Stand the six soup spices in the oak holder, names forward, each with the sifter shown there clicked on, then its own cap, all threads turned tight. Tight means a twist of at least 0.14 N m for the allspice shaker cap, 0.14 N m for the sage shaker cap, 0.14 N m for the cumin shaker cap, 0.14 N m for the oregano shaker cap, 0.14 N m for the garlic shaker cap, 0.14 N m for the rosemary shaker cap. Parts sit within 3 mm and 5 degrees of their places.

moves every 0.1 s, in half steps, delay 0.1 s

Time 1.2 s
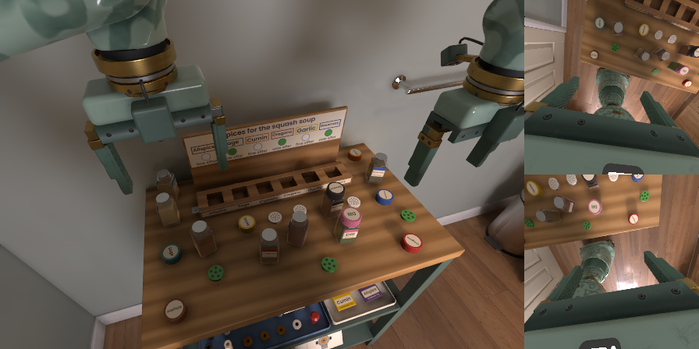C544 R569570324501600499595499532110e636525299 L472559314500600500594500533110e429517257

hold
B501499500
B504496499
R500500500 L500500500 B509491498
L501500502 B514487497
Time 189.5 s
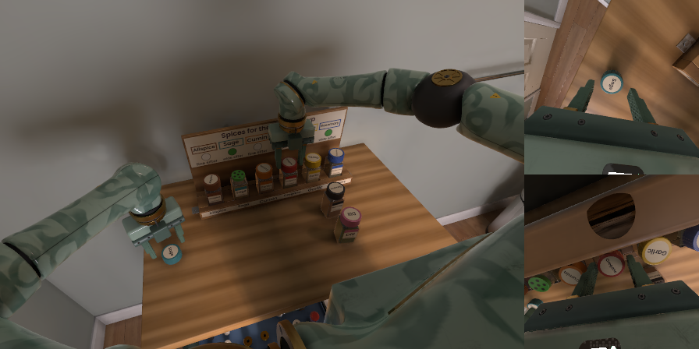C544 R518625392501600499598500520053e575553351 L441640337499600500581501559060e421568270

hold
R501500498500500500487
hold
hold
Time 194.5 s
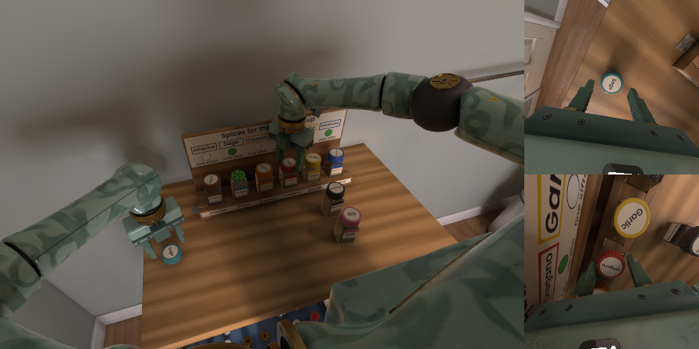C544 R518626392500600498583498444053e575555351 L441640337499600500581501559060e421568270

R501498498499384502500
R502498501500410500500
R500498500500454500500
R501500498500486500500
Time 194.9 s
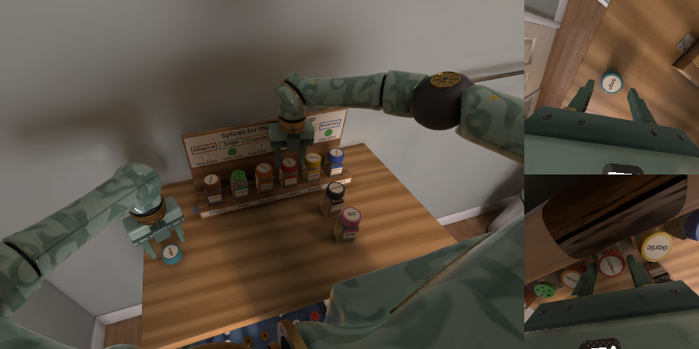C544 R518626392500600498599500512053e575554351 L441640337499600500581501559060e421568270

R501500498
R503500499500500500486
hold
hold
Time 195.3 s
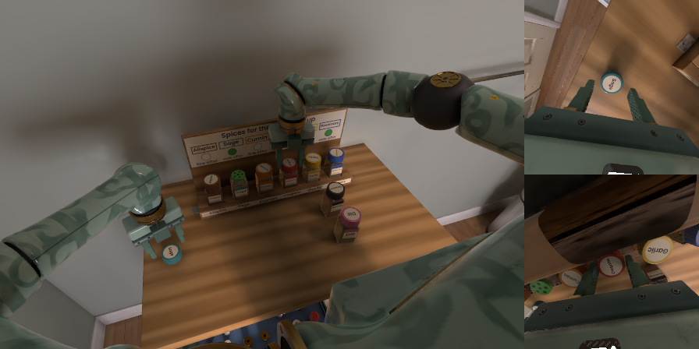C544 R518626391500600498599500514044e575554351 L441640337499600500581501559060e421568270

R500498500
R500498500500526500500
R500500500500570500500
R500500500501602498490
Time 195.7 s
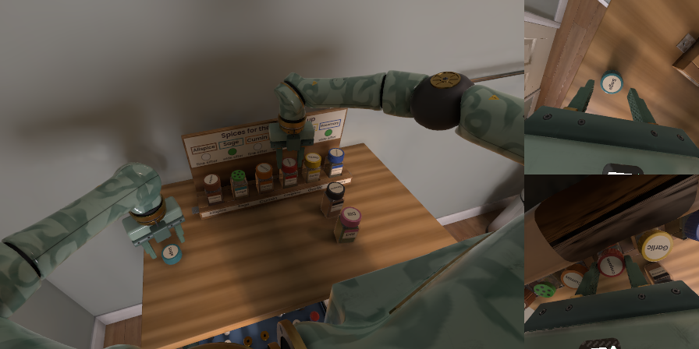C544 R518626391500600498600500501045e575554351 L441640337499600500581501559060e421568270

R502500501501612498500
R503500499501612498500
R503500499501614498500
R503498499501614498500
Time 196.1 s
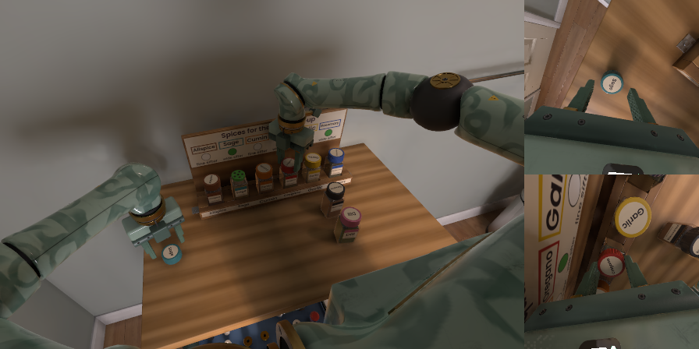C544 R518626391500600498571499429044e575555351 L441640337499600500581501559060e421568270

R503498499501614498500
R503498499499614497500
R503498499499614497500
R503498497499614497500
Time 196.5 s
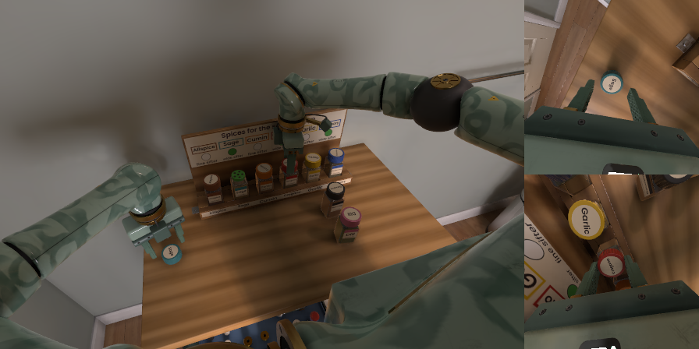C544 R518626392500600498496498400044e575555351 L441640337499600500581501559060e421568270

R501500496501614498500
R501500496500614500500
R501500496498614499500e504510499
R501500496498614499500
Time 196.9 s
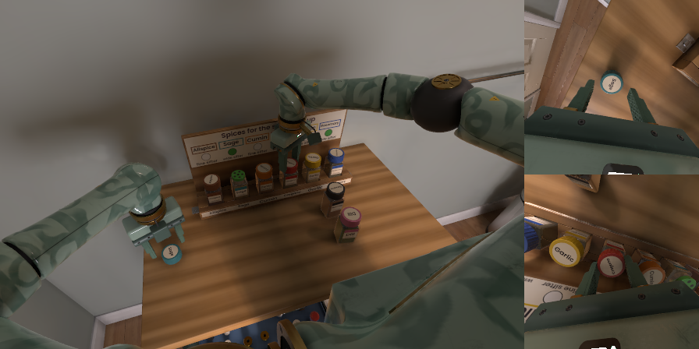C544 R518626392500600499425499434044e576555351 L441640337499600500581501559060e421568270

R501500496498616499500
R501500498500600500500
R501498498501572498500
R501498498501538498510
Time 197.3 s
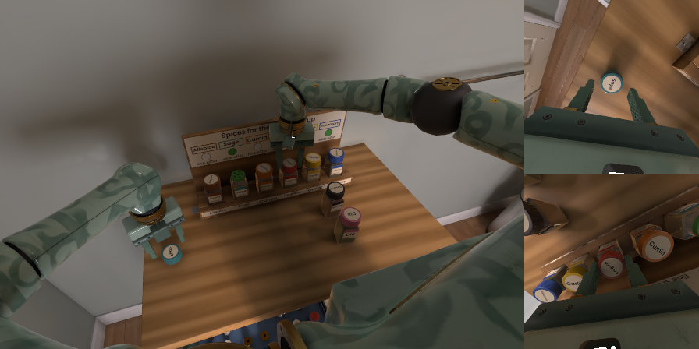C544 R518626392500600499400500501045e576557351 L441640337499600500581501559060e421568270

R503498499500520500508
hold
hold
R500500500500476500500
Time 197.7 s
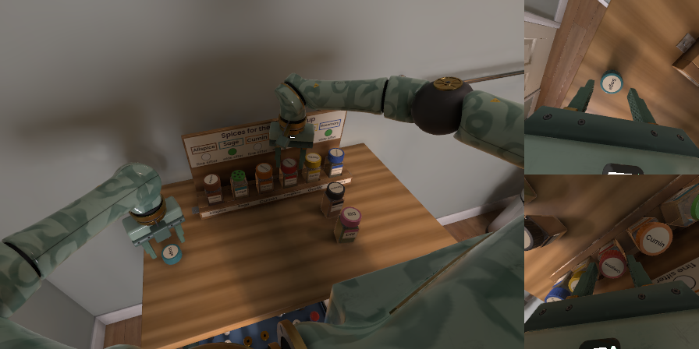C544 R518626391500600499401500512053e576557351 L441640337499600500581501559060e421568270

R500500500500432500500
R500498500500400500500
R500498500499390502500
R500498500499388502500
